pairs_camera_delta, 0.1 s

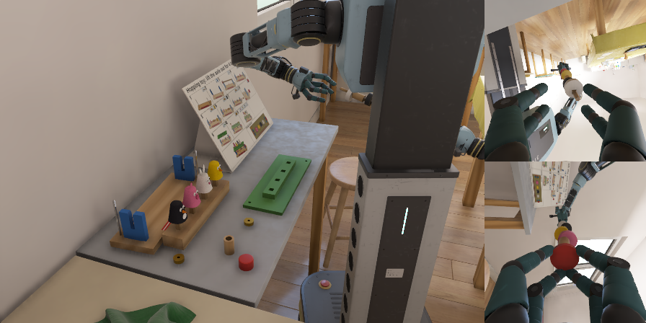R 605 -114 1299, -75 -48 45, 11 -77 -63, 28, tips 19 -23 130, 19 21 130, -19 5 130, -19 -4 131. L 307 -253 1453, 81 47 -34, 57 -55 61, 50, tips 18 33 131, 19 -33 131, -19 -33 131, -19 33 130. Base. Camera 631, -3 -88 -47

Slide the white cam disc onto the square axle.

R: position x=-13 y=-22 z=-10 rotation rx=+0.5 ry=+5.9 rz=+3.7 grip=-15 thumb thumb_x=-1 thumb_y=+33 thumb_z=-17 index index_x=+9 index_y=-48 index_z=-39 middle middle_x=+0 middle_y=-43 middle_z=-44 ring ring_x=+0 ring_y=+44 ring_z=-47 | L: position x=-10 y=-5 z=+1 rotation rx=+23.3 ry=+5.3 rz=+5.9 grip=+1 thumb thumb_x=+0 thumb_y=+0 thumb_z=+0 index index_x=+0 index_y=-1 index_z=+0 middle middle_x=+0 middle_y=+0 middle_z=+0 ring ring_x=+0 ring_y=+0 ring_z=+0 | base forward=+0 left=+0 turn_left=+0.0
